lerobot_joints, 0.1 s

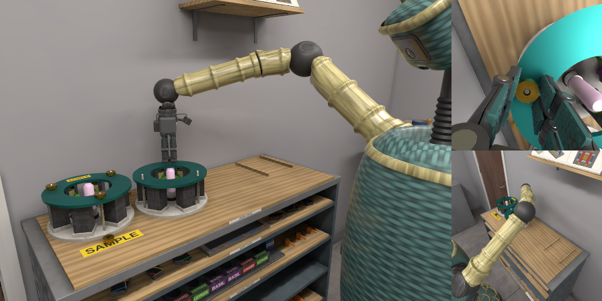R joints 130 18 46 79 -46 -74 -3, 850 -73 1025, 1 1 -100, -69 73 0, 27. Torso joints 510. Base. Camera 46 690 1362, 56 -78 -28, -81 -59 0
{"j1.pos": 129.8, "j2.pos": 17.8, "j3.pos": 46.4, "j4.pos": 79.3, "j5.pos": -45.8, "j6.pos": -74.0, "j7.pos": -3.4, "grip.pos": 24, "t1.pos": 510.1, "forward.pos": 0.0, "left.pos": 0.0, "turn_left.pos": 0.0}

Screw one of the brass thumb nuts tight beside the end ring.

{"j1.pos": 132.2, "j2.pos": 15.3, "j3.pos": 41.0, "j4.pos": 79.4, "j5.pos": -40.4, "j6.pos": -71.4, "j7.pos": 21.1, "grip.pos": 15, "t1.pos": 510.7, "forward.pos": 0.0, "left.pos": 0.0, "turn_left.pos": 0.0}
